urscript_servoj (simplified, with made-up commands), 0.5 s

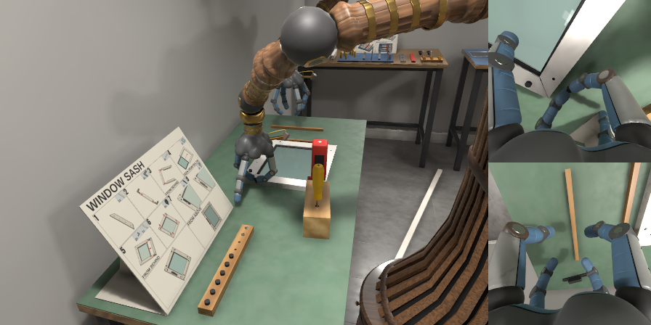R joints 58 93 -123 95 93 -59 2, 633 -433 94, -7 1 -100, 84 54 -6, 84, tips 0 -52 179, 52 0 179, 0 52 179, -52 0 179. L joints 26 84 -122 87 84 -58 48, 687 110 29, 0 0 -100, -96 28 0, 7, tips 0 13 162, 121 0 174, 0 -14 162, -121 0 175. Torso joints 468. Base. Camera 441 1147 653, 23 -86 -46, -97 -23 -6
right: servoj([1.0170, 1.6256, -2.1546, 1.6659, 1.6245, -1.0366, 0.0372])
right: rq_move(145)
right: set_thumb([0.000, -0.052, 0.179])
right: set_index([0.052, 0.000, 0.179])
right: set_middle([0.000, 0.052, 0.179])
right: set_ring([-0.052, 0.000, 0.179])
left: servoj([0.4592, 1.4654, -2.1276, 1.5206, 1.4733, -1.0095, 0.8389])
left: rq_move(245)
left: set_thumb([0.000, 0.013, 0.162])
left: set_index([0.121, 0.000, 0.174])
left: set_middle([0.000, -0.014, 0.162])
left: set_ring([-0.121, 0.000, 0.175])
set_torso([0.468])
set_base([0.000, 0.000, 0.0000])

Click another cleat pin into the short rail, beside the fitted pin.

right: servoj([0.7919, 1.5603, -2.1074, 1.6007, 1.6551, -1.1093, -0.4300])
right: set_thumb([0.000, -0.051, 0.179])
right: set_index([0.051, 0.000, 0.179])
right: set_middle([0.000, 0.051, 0.179])
right: set_ring([-0.051, 0.000, 0.178])
left: servoj([0.4047, 1.5038, -2.1130, 1.5289, 1.5120, -1.0251, 0.2973])
left: rq_move(255)
left: set_thumb([0.000, 0.011, 0.160])
left: set_middle([0.000, -0.010, 0.159])
set_base([0.000, 0.000, 0.0004])
